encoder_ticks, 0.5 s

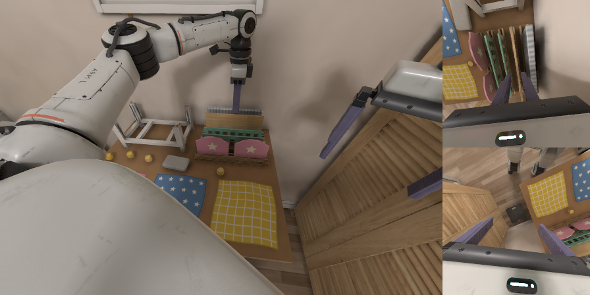R joints 113 21 -87 90 -68 101 -108, 431 -61 253, 0 0 -100, 0 100 0, 128. L joints 105 37 -101 58 101 -95 -39, 589 333 166, 0 0 -100, 85 53 0, 30. Torso joints 393. Base. Head 38 45. Camera 134 50 476, 55 43 -71, 62 -79 0
3337,2289,1058,3073,1278,3194,815,128,3246,2475,899,2704,3198,968,1606,30,393,0,0,2048,2483,2565

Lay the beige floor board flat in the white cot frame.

3336,2288,1058,3073,1278,3194,815,128,3240,2472,899,2681,3198,969,1591,30,393,0,0,2048,2483,2565
